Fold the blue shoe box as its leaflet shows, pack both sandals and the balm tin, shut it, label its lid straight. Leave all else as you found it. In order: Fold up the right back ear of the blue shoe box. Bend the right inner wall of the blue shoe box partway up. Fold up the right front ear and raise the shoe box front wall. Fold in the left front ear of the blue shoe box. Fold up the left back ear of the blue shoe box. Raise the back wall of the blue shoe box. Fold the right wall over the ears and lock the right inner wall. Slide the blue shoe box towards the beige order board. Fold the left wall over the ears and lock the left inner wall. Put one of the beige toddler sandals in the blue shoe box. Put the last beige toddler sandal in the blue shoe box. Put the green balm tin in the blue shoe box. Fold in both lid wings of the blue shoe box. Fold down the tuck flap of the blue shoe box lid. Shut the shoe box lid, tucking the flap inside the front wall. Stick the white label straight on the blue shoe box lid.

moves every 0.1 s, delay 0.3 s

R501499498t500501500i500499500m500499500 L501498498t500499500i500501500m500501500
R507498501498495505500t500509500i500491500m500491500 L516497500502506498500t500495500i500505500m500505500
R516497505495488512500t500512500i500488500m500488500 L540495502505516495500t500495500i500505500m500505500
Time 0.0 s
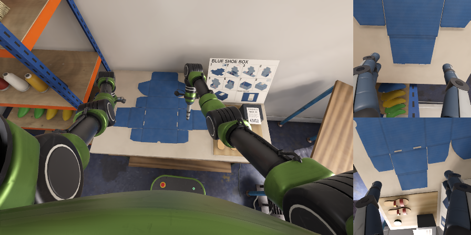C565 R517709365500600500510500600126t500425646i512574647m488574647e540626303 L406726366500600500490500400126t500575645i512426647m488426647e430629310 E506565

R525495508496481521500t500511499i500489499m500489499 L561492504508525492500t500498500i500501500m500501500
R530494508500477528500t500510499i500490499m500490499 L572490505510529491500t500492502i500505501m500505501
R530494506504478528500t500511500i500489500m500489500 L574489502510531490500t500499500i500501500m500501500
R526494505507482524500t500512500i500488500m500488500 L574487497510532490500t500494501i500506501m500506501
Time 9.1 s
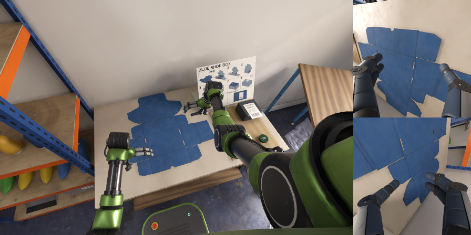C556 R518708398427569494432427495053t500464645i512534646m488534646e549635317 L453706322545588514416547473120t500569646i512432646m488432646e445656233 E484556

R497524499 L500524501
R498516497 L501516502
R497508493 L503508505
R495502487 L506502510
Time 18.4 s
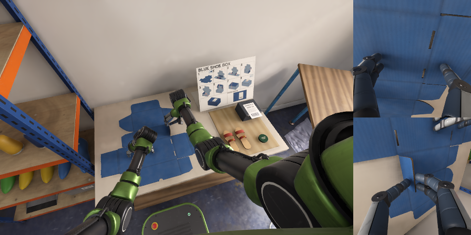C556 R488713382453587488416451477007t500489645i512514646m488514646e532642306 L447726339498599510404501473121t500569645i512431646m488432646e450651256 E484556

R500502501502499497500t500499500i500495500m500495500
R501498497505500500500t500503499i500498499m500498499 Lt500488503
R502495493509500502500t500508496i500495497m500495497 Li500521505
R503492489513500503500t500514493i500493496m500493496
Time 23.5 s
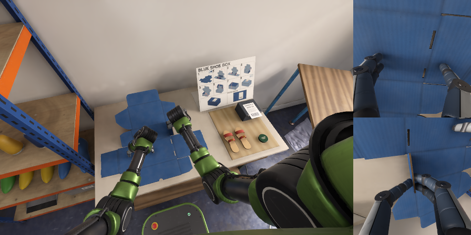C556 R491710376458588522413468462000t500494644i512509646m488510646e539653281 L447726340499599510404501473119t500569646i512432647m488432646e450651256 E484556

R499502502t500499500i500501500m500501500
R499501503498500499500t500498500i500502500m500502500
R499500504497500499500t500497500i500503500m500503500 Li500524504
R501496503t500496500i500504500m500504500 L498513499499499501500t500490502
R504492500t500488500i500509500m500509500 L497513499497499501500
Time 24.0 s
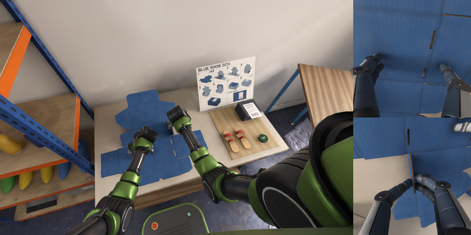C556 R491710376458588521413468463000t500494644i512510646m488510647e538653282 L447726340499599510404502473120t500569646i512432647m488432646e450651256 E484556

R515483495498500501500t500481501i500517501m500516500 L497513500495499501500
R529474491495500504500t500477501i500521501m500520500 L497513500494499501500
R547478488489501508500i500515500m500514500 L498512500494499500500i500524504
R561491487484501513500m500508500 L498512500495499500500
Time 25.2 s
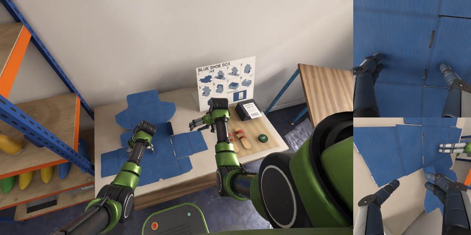C556 R529707369434575491427434482052t500465645i512535646m488534647e551653285 L447726340502600496404501473119t500569645i512434647m488431646e450648265 E484556

L498512499493500499500i500517503
L498512499494500499500i500514503
R499501500 L498512498495500500500i500512503m500503502
Li500509502
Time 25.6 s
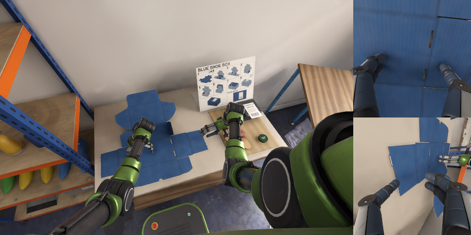C556 R543716365426564479439423482053t500465645i512535646m488534647e556650291 L446726340504599490404501472117t500569645i512438648m488430646e450646269 E484556

Li500508502m500504502
R499500501 Li500506501
Lt500492502i500504501m500505502
Lt500493502i500503500
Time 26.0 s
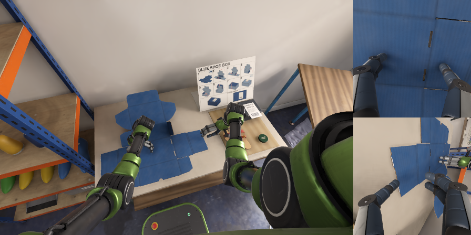C556 R543716365426564479438423482053t500465645i512535646m488534647e556650291 L447726341506599484404501472116t500568646i512440649m488430646e450644273 E484556

Li500501500m500506502
R498503500 L499513498i500499500
R495511500 Li500498500m500507503
R491518499 Lt500494502i500496499
R487516498 Li500495499m500508503
R486509498 Lt500495502i500494499
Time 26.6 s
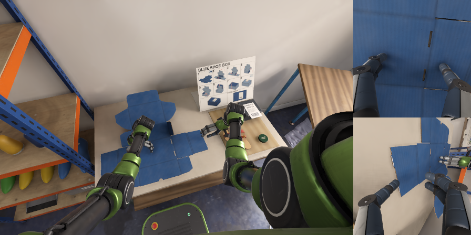C556 R543716365427565479438424482053t500465645i512535646m488534647e556650291 L446726341506599484404501472116t500568646i512440649m488430646e450644273 E484556

R487503498 Li500495499m500509503
R489500499 Li500497499m500509503
R492498499500500501500 Lm500510503
R492496499499501503500 Lt500495501
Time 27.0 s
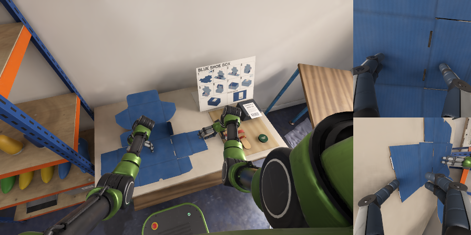C556 R539721364427564479438424482053t500465645i512535646m488534647e555651291 L446726341506599485404501472119t500568646i512434648m488430646e450644273 E484556

R493492499499501505500t500503500
R494488499498502507500t500505500 Lm500510503
R494484499498503508500t500508500
R492482499497504510500t500511500
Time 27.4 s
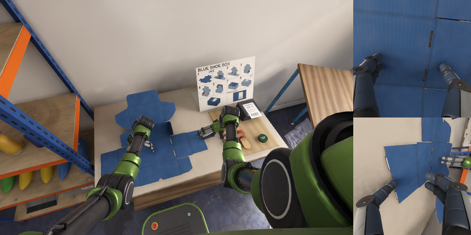C556 R537720364426564479438423482058t500459646i512535646m488534647e554651289 L446726341506599485404501472120t500569646i512432647m488431646e450644273 E484556

R489479498497504512500t500512500
R486478497497505514500t500514499
R482478495497505516500t500515499 Lm500510503
R477478493497506516500t500515499
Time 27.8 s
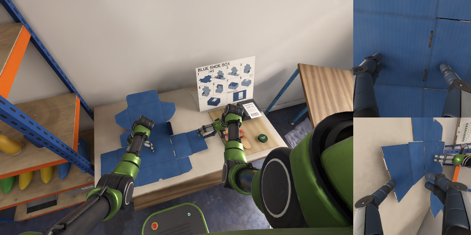C556 R537715364422559481443419485060t500457646i512535646m488534647e555651289 L446726341506599485404502472120t500569645i512432647m488431646e449644273 E484556

R472481492497506514500t500511500
R472484492498506510500 Lt500493503m500509504
R477488495t500495502 Lt500493503
R488493498499502504500t500491503
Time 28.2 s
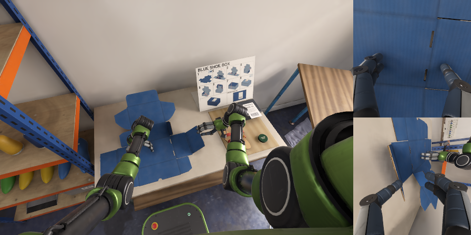C556 R534706363413548484453412491046t500471644i512535646m488534647e555652287 L446726341506599485404502472121t500570645i512432647m488432646e449644273 E484556

R504499502499499502500t500489502
R519504506500497500500t500488502 Lm500511503
R529508509500495496500t500488502 Lm500509503
R531516510501493490500t500489501 Lt500496501i500502500m500504501
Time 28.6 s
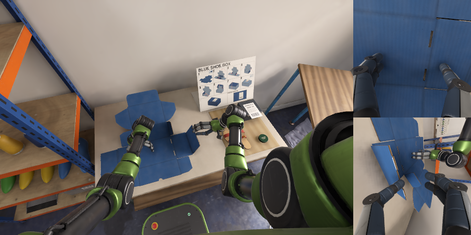C556 R528701361409540488460409494041t500476644i512535646m488534647e555653283 L447726341506599485404502472120t500569646i512432647m488431647e450644274 E484556

R526531508504490480500t500497500 Lt500493502i500505502m500505502
R517541506505489476500t500501499
R508533503504491481500 Li500503501m500505502
R503517502 Lt500494502i500501500
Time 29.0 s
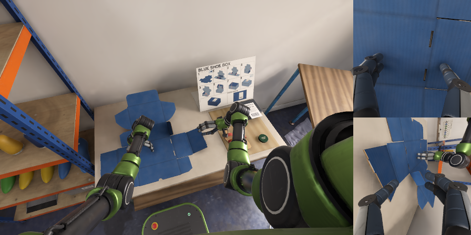C556 R535703363411543484457410492054t500463646i512535646m488534647e557651288 L446726341506599485404502472120t500569646i512433647m488432647e450644273 E484556

R501505501501499496500t500501500 Lt500495501
Li500499499m500504501
R499500500 Lt500496501
Li500498499
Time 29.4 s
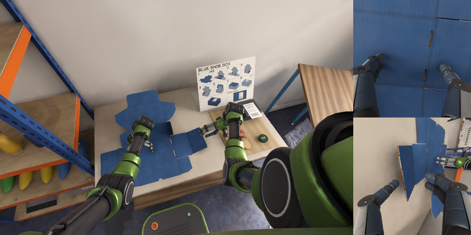C556 R541714364425562478440422482053t500464645i512535646m488534647e556651290 L446726341506599485404501472118t500569646i512437648m488431646e450644273 E484556

R498503500t500494500i500506500m500506500 Lt500497501i500497499m500503501
R496510500500500499500m500507500 Lt500498501
R491515499500500498500 Lm500502502
R484514497 Li500498500m500502502
R476509494t500499500
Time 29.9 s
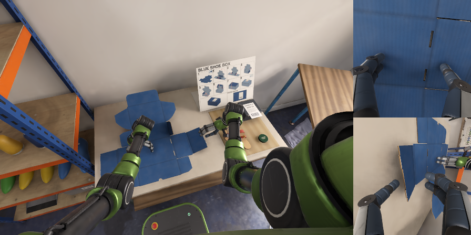C556 R540714364425563478439422482055t500463646i512536646m488535647e556651290 L446726341506599485404501472119t500569645i512436647m488431645e450644273 E484556

R467504491i500501500 Lt500498500m500501501
R460502490
R460501489
R465497491 Lt500499501
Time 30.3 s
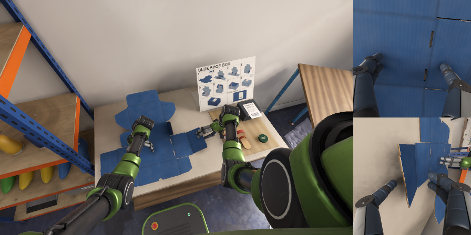C556 R536719363427564478438423482065t500459645i512540646m488541647e554651289 L446726341506599485404502472120t500570645i512433647m488432646e450644273 E484556

R476487494
R483476497
R485466497
R482460495500500501500
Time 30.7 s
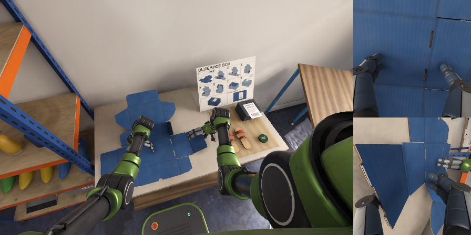C556 R524719359427565478438424482065t500458645i512541646m488541647e551653284 L447726341506599485404502472121t500570645i512433647m488431646e450644273 E484556

R476456494499500504500
R471457493498500507500
R466460492497500511500t500502500
R462465490496499513500
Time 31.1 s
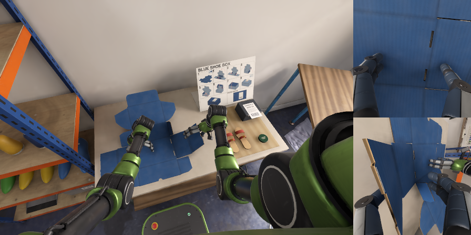C556 R518709358427565479438424482067t500457645i512541646m488541647e549654281 L446726341506599485404502472121t500570645i512433647m488432646e450644273 E484556

R458471489496499515500
R454479488496499515500
R453487488496500514500t500502500
R456494489497500511500t500502500
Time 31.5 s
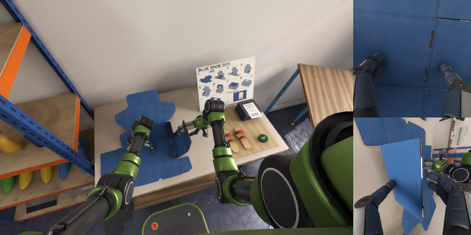C556 R507695355421557478446418484067t500457645i512541646m488541647e548654279 L447726341506599485404502472121t500570645i512433647m488432646e450644273 E484556

R469499492498500507500t500502500
R487500497
R509500503500501499500
R526500508501501496500
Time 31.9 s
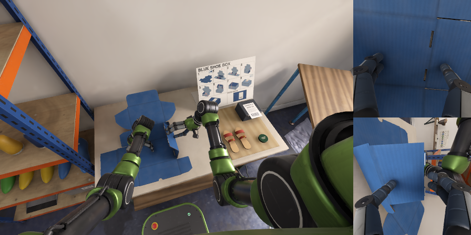C556 R492689350413542475459409488066t500458645i512541646m488541647e547654278 L447726341506599485404502472121t500570645i512433647m488432646e450644273 E484556

R539504511502500492500
R544510513503500488500t500499500
R544519513503500486500
R543524507503501486500
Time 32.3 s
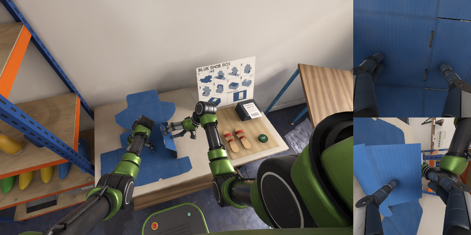C556 R492688350412541475460409488064t500460645i512541646m488541647e547654277 L447726341506599485404502472121t500570645i512433647m488431645e450644273 E484556

R541524488503504488500t500499500
R539521468502507490500t500499500
R533517451502511493500
R525517444501512494500
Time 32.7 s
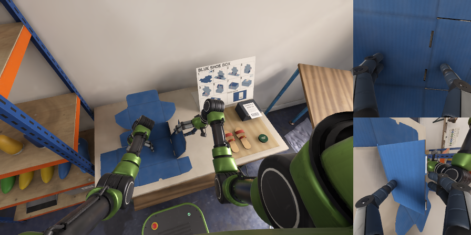C556 R507693354419554477448416485064t500459645i512541646m488541647e549654279 L447726341506599485404502472121t500570645i512433647m488431645e450644273 E484556

R516521444500511496500
R509528452500508497500
R500537466500503498500
R495539480500499499500
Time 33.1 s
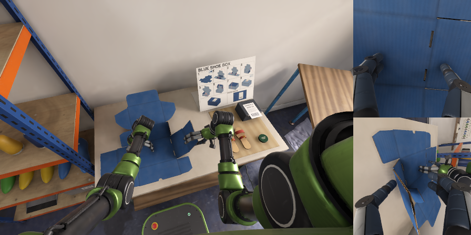C556 R518700344423562485440421488065t500458645i512541646m488541647e550656261 L446726341506599485404502472121t500570645i512433647m488431645e450644273 E484556

R494529491
R497515498
hold
hold
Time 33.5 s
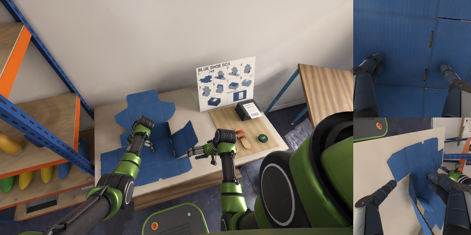C556 R521711328424564492436423493065t500458645i512541646m488541647e550655246 L447726341506599485404502472121t500570645i512433647m488431645e450644274 E484556

hold
hold
hold
hold
R499499501
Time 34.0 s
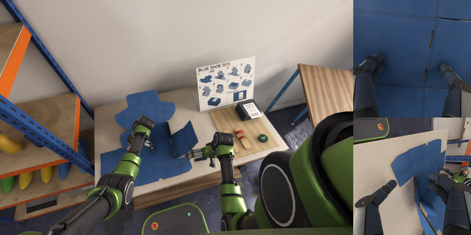C556 R521715327424564491436423492065t500458645i512541646m488541647e550655246 L447726341506599485404502472121t500570645i512433647m488431645e450644274 E484556

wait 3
R497512500t500502500i500498500m500498500 L498514497
R494521499t500505500i500495500m500495500 L496515497
R490522498
R487513498t500501500i500499500m500499500
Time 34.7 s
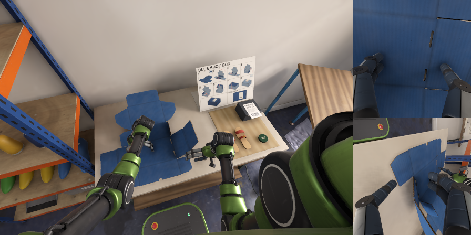C556 R521714327424564491436423492065t500458645i512541646m488541647e550655246 L447726341506599485404502472121t500570645i512433647m488431645e450644273 E484556

R487505499t500506499i500495499m500495499 L497515498
R488501499t500502500i500498500m500498500
R492498500500500500500t500506500i500495500m500495500
R493496500500499501500t500501500i500500501m500500501
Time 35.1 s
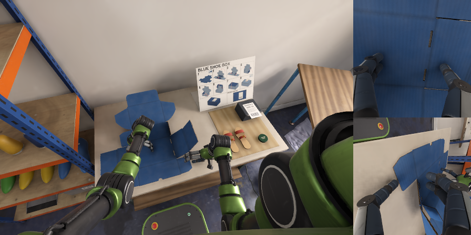C556 R518720327424564491436423492057t500462645i512537646m488537647e550655246 L446726341505599485404501472120t500569645i512433647m488430645e450643274 E484556

R493493500499499503500t500502500
R492490499499500504500t500503500m500501500
R491486499499500505500t500506500
R489483498499500506500t500509500
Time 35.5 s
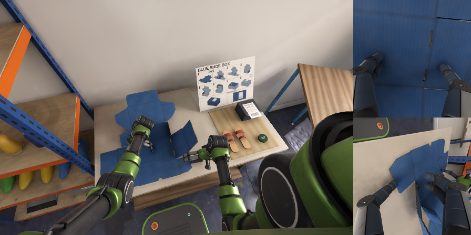C556 R516720326424565491436424491054t500462645i512533646m488533647e550655246 L445726341505599485404501472120t500569645i512433647m488430645e449643274 E484556

R486482497499500508500t500511500
R482481497499500508500t500512500
R477482496499500507500t500514500
R472482495t500514500
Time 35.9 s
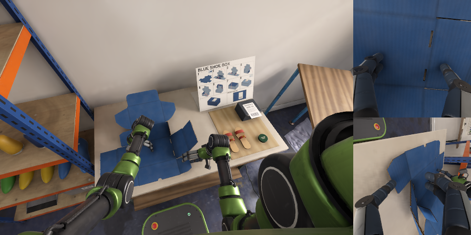C556 R514716326422562490438422492060t500457646i512534647m488534647e550655245 L445726342505599485404501473121t500570645i512433647m488431645e449643274 E484556

R471485494t500503500
R471486493t500496500
R469492492t500494500
R467497492
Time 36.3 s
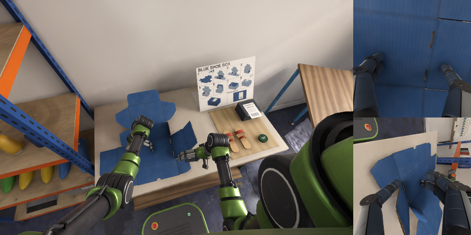C556 R508709324419557490443418492048t500469646i512534647m488534647e551655243 L445726342506599486404502474122t500571645i512433647m488431645e450643274 E484556

R467504492
R467510492
R470517493
R475522494
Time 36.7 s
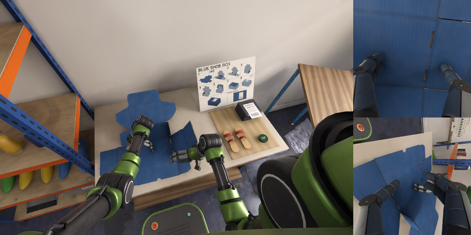C556 R498705321418556490444417493052t500465646i512534647m488534647e554654242 L445726342506599486404502474122t500571645i512433647m488431645e450643274 E484556

R481524496
R486524497
R491519499
R495514500
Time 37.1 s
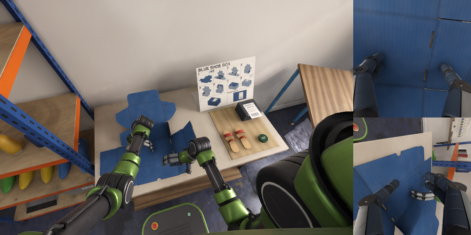C556 R488710318418556490444417493053t500464646i512534647m488534647e557654243 L446726342506599486404502474122t500571645i512433647m488431645e450643274 E484556

hold
hold
R499501501
hold
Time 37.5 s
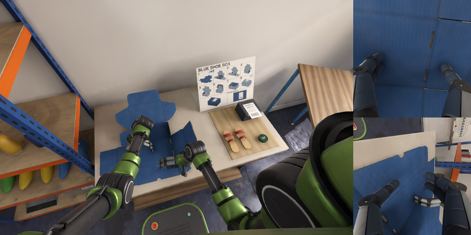C556 R485717317418556490444417493053t500464646i512534647m488534647e557655245 L446726342506599486404502474122t500571645i512433647m488431645e450643274 E484556

hold
R516494507500500498500
R533489513500500497500
R547486519500501495500
R550490519500501495500
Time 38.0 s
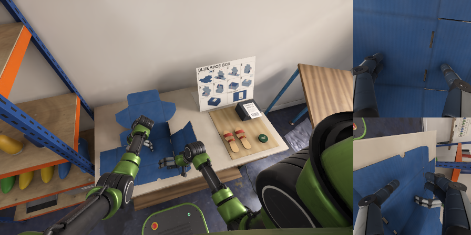C556 R484717317418556490444417493053t500464646i512534647m488534647e557655245 L446726342506599486404502474122t500571645i512433647m488431645e450643274 E484556

R550496519500500495500
R550502518500499495500
R550506518500499496500
R547508517501499496500
